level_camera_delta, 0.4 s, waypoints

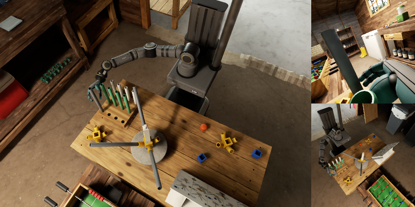R -392 1006 624, 25 39 -89, -96 -1 -27, 37, tips 9 15 104, 18 64 105, 3 64 106. Base. Camera 1918, -3 87 50, 100 3 0

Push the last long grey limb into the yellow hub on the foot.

R501500498500500499501t500499499 B500500500
